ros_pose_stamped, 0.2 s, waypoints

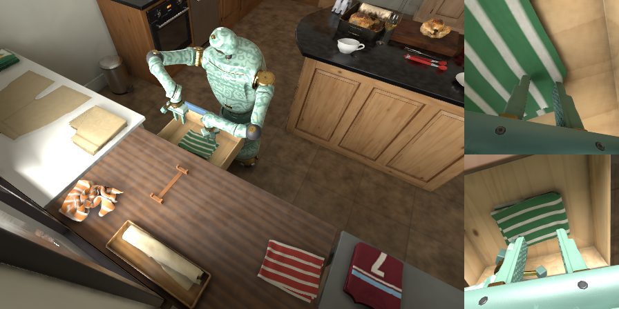R 567 -79 893, 0 1 -100, 1 -100 -1, 40. L 443 35 647, 0 0 -100, -83 56 0, 31. Base. Camera 1254 668 1920, -50 -29 -81, -52 85 2
right_pose: {position: {x: 0.5671, y: -0.0788, z: 0.8931}, orientation: {x: -1.000, y: -0.003, z: -0.001, w: 0.003}}
right_gripper: {position: 0.0403}
left_pose: {position: {x: 0.4431, y: 0.0354, z: 0.6474}, orientation: {x: -0.472, y: 0.882, z: 0.000, w: 0.001}}
left_gripper: {position: 0.0310}
base: {forward: 0.0000, left: 0.0000, turn_left: 0.000}

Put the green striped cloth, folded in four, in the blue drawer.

right_pose: {position: {x: 0.5671, y: -0.0789, z: 0.8931}, orientation: {x: -1.000, y: -0.003, z: -0.001, w: 0.003}}
left_pose: {position: {x: 0.4427, y: 0.0356, z: 0.6449}, orientation: {x: -0.471, y: 0.882, z: 0.000, w: 0.001}}
base: {forward: 0.0000, left: -0.0002, turn_left: 0.000}
